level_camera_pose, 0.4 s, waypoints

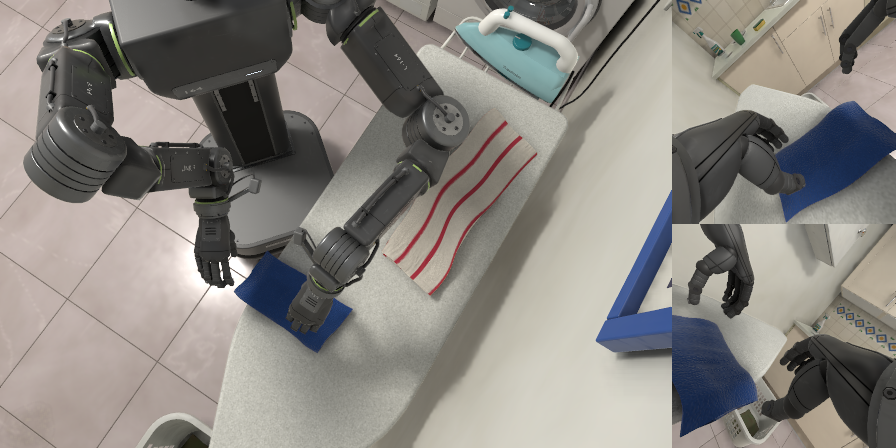R -207 1034 199, 10 92 -37, -5 -37 -93, 52, tips 13 7 104, 18 71 105, 3 72 105, -10 72 102, -23 74 92. L -63 1032 132, -1 99 13, 55 -11 83, 46, tips 13 -10 104, 18 -69 105, 4 -69 105, -10 -69 102, -23 -71 92. Camera 2003, -1 96 26, 100 1 0
R448759300510592463495463407052t500500500i500500500m500500500r500500500l500500500 L484758283499599513555489583046t500500500i500500500m500500500r500500500l500500500

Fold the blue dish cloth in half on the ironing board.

R449759299516593467523464410052 L483759286502598518553483583046m499499500
